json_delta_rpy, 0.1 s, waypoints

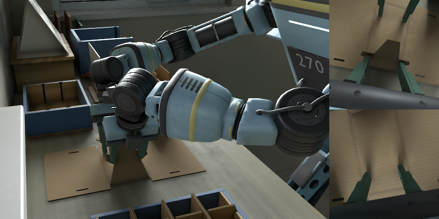R 593 -207 778, 3 41 -91, 100 -7 0, 55. L 604 -74 827, -2 -42 -91, -100 7 0, 56. Camera 816 655 1268, -36 -85 -40, -92 39 0

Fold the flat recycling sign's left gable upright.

{"right": {"position": {"x": -0.3, "y": 0.0, "z": -6.0}, "rotation": {"roll": -0.2, "pitch": 0.5, "yaw": 0.0}, "grip": 0.51}, "left": {"position": {"x": 2.9, "y": 28.8, "z": 2.4}, "rotation": {"roll": -0.3, "pitch": -0.6, "yaw": 5.1}}}
